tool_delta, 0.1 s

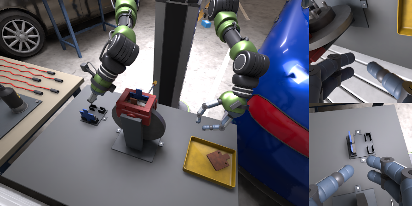R -209 447 441, -42 85 32, 41 -13 90, 18, tips 0 -18 145, 12 17 146, -12 17 146. L 186 452 320, -72 65 -22, 62 48 -62, 17, tips 0 18 146, 12 -17 147, -12 -16 147. Base. Camera 675, 3 74 67, 100 -3 0

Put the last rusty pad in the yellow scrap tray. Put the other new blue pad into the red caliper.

R512486571503500499501t500500500i500500500m500500500 L469443512513515534500t500500500i500500500m500500500 B500500500
